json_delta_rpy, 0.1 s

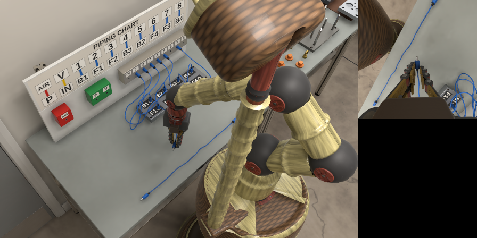R 333 127 98, 1 1 -100, 67 75 1, 12. Base. Camera -272 497 1287, 48 -30 -83, -50 -86 2

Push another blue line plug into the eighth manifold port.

{"arm": {"position": {"x": 1.5, "y": -3.0, "z": 23.2}, "rotation": {"roll": 0.0, "pitch": 0.0, "yaw": -1.2}, "grip": 0.00}}
